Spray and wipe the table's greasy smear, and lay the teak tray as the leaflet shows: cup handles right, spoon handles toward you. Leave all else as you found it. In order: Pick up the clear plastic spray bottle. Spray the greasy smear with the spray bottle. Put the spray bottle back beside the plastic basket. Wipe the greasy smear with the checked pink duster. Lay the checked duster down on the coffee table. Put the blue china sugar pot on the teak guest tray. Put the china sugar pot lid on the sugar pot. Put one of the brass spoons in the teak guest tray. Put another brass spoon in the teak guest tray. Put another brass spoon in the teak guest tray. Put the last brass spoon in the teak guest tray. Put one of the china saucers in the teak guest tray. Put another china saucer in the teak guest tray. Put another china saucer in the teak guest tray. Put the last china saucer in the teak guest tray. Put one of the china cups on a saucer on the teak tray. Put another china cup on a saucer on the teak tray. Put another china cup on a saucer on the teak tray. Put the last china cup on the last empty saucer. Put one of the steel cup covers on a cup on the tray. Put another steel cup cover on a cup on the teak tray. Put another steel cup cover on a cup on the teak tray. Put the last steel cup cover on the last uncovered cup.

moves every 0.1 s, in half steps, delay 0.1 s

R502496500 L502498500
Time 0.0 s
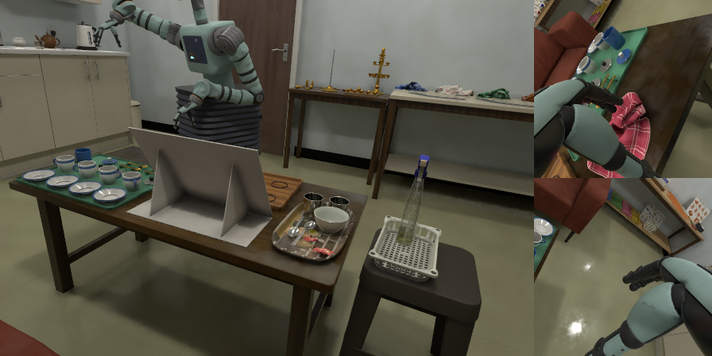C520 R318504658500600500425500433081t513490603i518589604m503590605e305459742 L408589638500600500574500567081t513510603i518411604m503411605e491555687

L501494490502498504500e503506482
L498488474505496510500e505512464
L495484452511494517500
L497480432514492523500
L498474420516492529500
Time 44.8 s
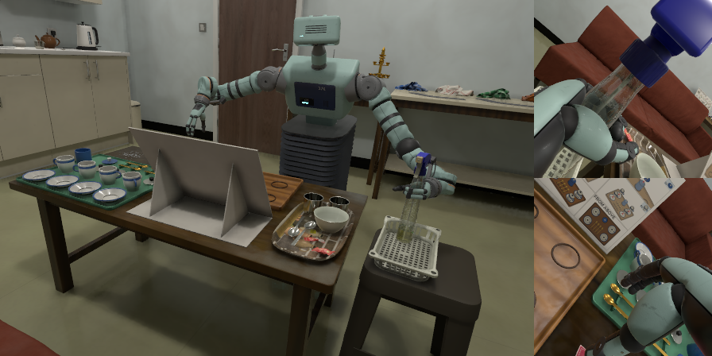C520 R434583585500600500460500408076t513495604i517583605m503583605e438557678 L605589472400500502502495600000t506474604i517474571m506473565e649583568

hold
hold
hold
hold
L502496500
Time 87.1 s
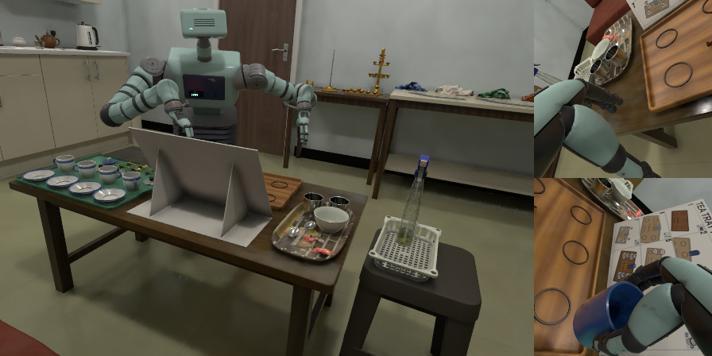C520 R434583541500600501567501426052t512506605i517570605m503571605e354569577 L543584589500600500489500599081t513511603i518411604m503411605e556555683

R606494471498506500500
R606498471498506498500
R604504471496508498500
R592520474496506498500
R576542481496504500500
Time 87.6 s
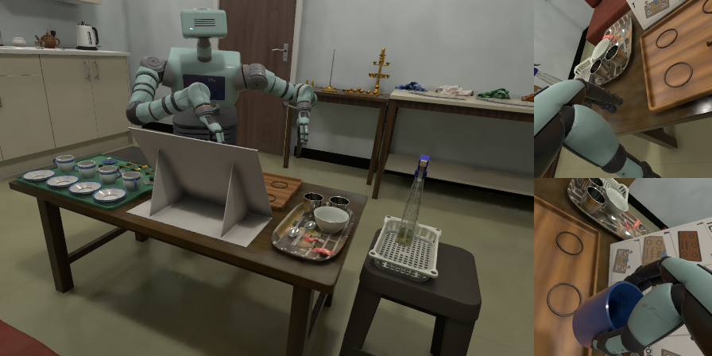C520 R463584532500600501562501421052t513506605i517570605m503571605e382564572 L543584589500600500489500599081t513511603i518411604m503411605e556555683

R553560488498504500500
R531572492
R514566497
R504548500t499515499
R500526504
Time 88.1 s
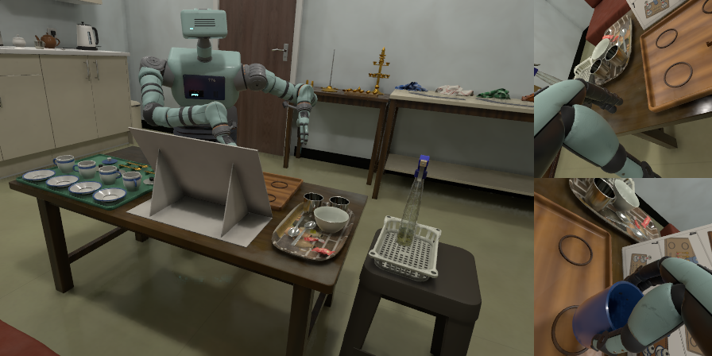C520 R476601528500600501559501419052t513506605i517570605m503571605e394565576 L543584589500600500489500599081t513511603i518411604m503411605e557555683

R498510504
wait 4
R498494502
hold
R496494502
hold
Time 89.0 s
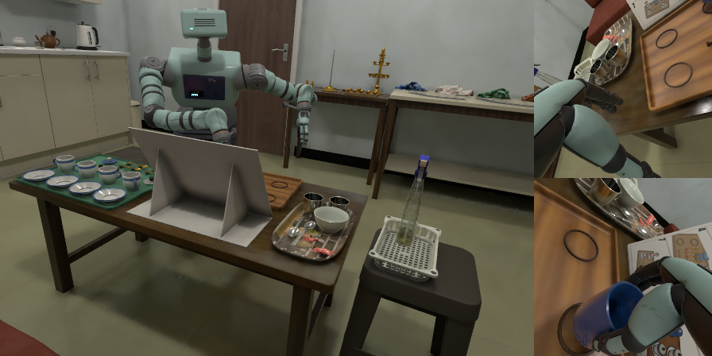C520 R476605528500600500559500420052t512506605i517570605m503571605e394567577 L543584589500600500489500599081t513511603i518411604m503411605e556555683

hold
hold
R500508504498500500500t501515499
R500520504
R498524502498500500500
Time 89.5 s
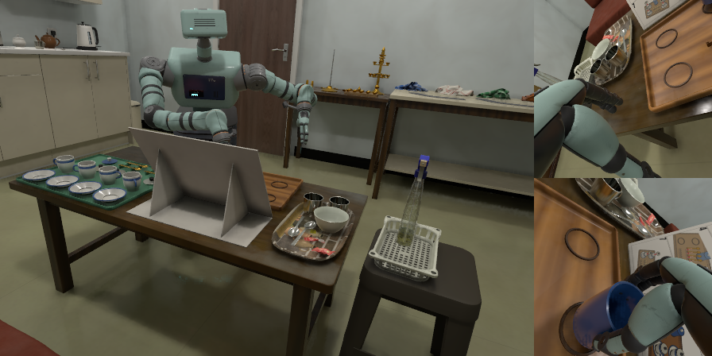C520 R476606529500600500559500420052t512506605i517570605m503571605e394567577 L543584589500600500489500599081t513511603i518411604m503411605e556555683

R498520502
R498516504
R498510502
R498504502
hold
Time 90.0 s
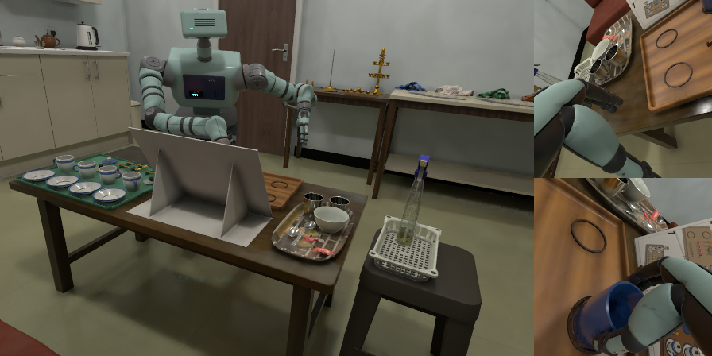C520 R476612528500600499559499420052t512506605i517570605m503571605e394569579 L543584589500600500489500599081t513511603i518411604m503411605e556555683

hold
R500498502t501511500i500493500m500496500
Rt500504500i500498500m500499500
Rt500499500i500501500m500501500
Rt500499500i500501500m500501500
Rt500499500i500502500m500502500
Rt500498500i500503500m500503500
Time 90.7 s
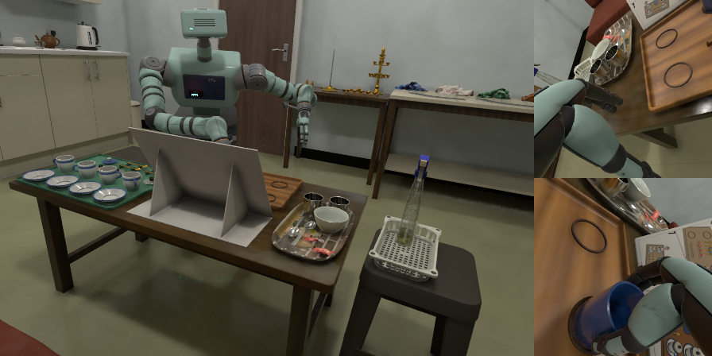C520 R476612529500600499559499420055t512504604i518571605m503572605e394569579 L543584589500600500489500599081t513511603i518411604m503411605e556555683

Rt500495500i500507500m500506500
Rt501493500i500509500m500508500
Rt501495500
hold
R498492502
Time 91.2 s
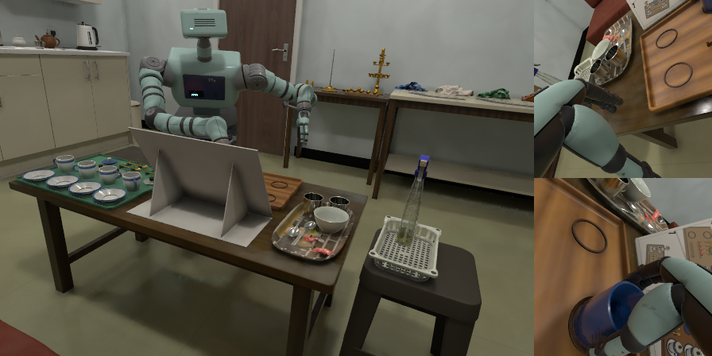C520 R476612529500600499559499420070t513498605i518580605m503580605e394569579 L543584589500600500489500599081t513511603i518411604m503411605e556555683

R498476502
R496458502
R490444505500498500500
R479440509500494500500
R461454517500488500500
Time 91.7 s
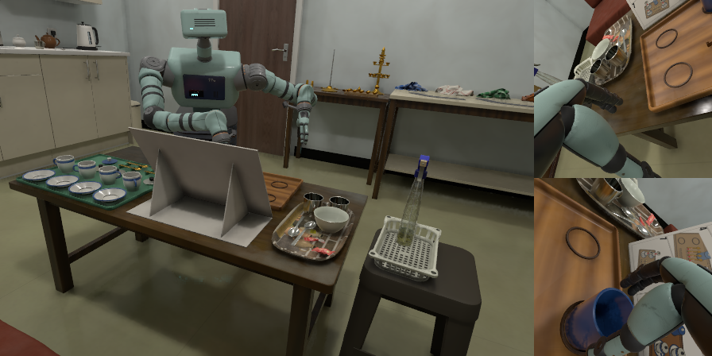C520 R475604529500600499560499420072t513497605i518581605m503581605e393568578 L543584589500600500489500599081t513511603i518411604m503411605e556555683

R440472526500482500500e433512489
R419484534500476500500e410518494
R407494539502474500500e399520505
R401498543502474500500
R401498543502474502500
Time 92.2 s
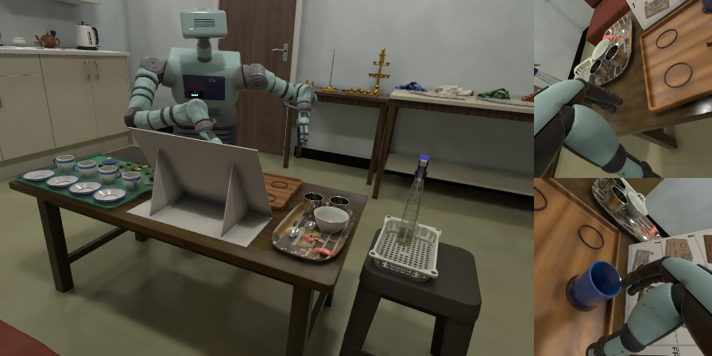C520 R458598536501600498573498432072t513497605i518581605m503581605e373572576 L543584589500600500489500599081t513511603i518411604m503411605e556555683

R401500543504474502500
R401500543504476500500
R401498541502476500500
R401498541502478502500
R401500543502480502500
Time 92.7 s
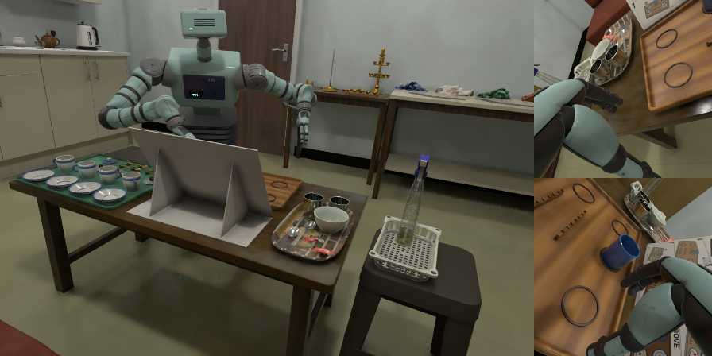C520 R432598548501600498587498451072t513497605i518581605m503581605e344572584 L543584589500600500489500599081t513511603i518411604m503411605e556555684

R401500543502480502500
R401500543504482500500e412472558
R401500543504484500500e417468564
R401498543502484500500
R401498541502486502500
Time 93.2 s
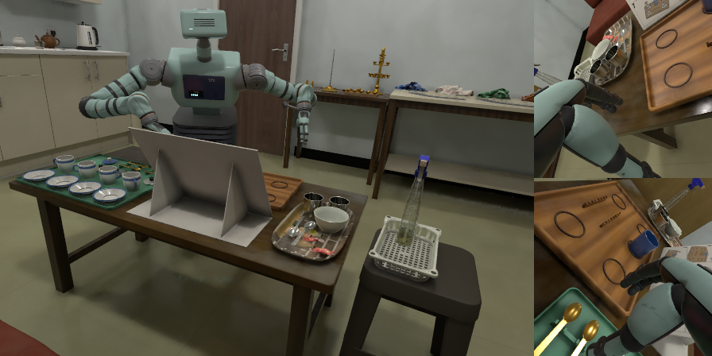C520 R405598560501600499594499467072t513497605i518581605m503581605e318565600 L543584589500600500489500599081t513511603i518411604m503411605e556555683

R401500541502488502500
R401500543502488500500e442440580
R401500543502488500500e452440583
R401500541500490502500e462444584
R401498541500494502500e472460590
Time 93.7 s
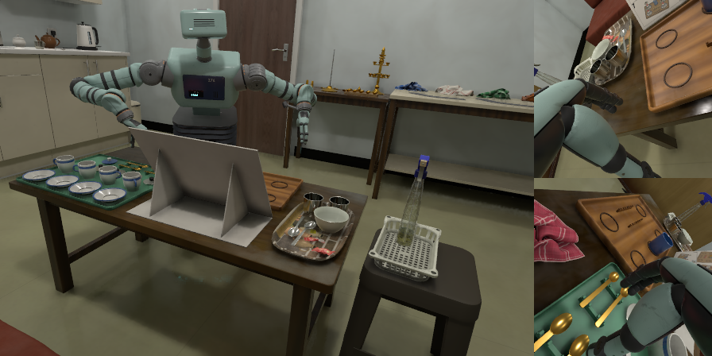C520 R378598571501600500598499479072t513497605i518581605m503581605e300548622 L543584589500600500489500599081t513511603i518411604m503411605e556555683

R401498543502494502500e481480591
R401498543502494502500
R403500541502496502500
R409502540
R417506536502498502500
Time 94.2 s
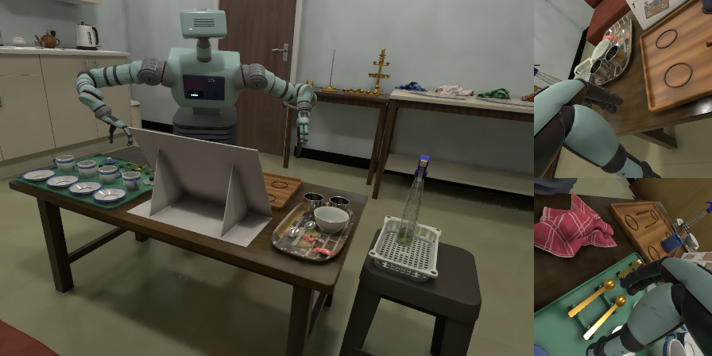C520 R352598583501600499599499484072t513497605i518581605m503581605e296544648 L543584589500600500489500599081t513511603i518411604m503411605e557555683

R436522528
R457536517
R477536510
R492528505
R498516502
